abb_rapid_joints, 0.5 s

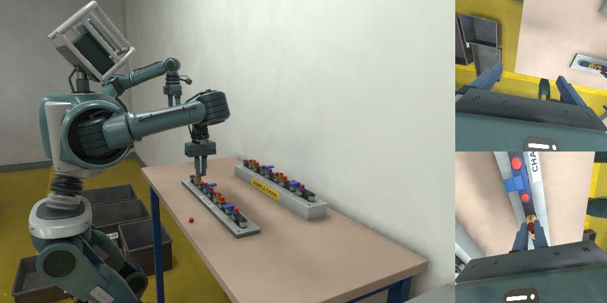R joints 103 14 -107 99 -79 75 -10, 413 -2 930, 0 0 -100, -100 -1 0, 13. L joints 128 64 -104 96 108 -108 32, 421 365 1130, 0 0 -100, 0 -100 0, 110. Torso joints 373. Base. Camera 3 -1126 1316, 41 88 -25, 91 -42 0
T_ROB_R: MoveAbsJ [103.2,14.2,-106.8,98.5,-79.0,75.0,-9.8], vmax, fine, tool0;
T_ROB_R: g_MoveTo 13.2;
T_ROB_L: MoveAbsJ [128.0,64.4,-104.3,95.9,108.5,-108.3,32.5], vmax, fine, tool0;
T_ROB_L: g_MoveTo 110.0;
Set_torso [373.0];
Set_base [0.0,0.0,0.0];

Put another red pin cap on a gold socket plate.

T_ROB_R: MoveAbsJ [102.1,14.0,-107.7,98.6,-80.2,73.9,-8.9], vmax, fine, tool0;
T_ROB_R: g_MoveTo 0.4;
Set_base [0.1,-0.2,0.0];
